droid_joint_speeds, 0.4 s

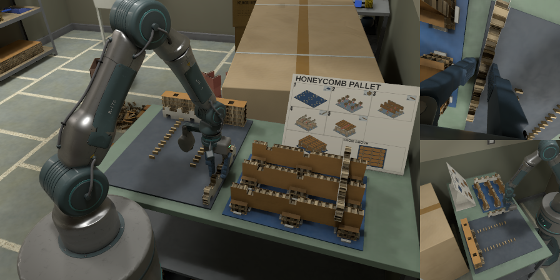R joints 34 33 122 0 26 -24, 404 -252 61, -1 0 -100, 16 99 0, 29. Torso joints 186. Base. Camera -500 -481 872, 79 20 -58, 22 -98 -5

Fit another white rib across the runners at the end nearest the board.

[0.01, 0.11, -0.01, 0.00, -0.10, 0.00, 0.68, 0.000, 0.000, 0.000, 0.000]
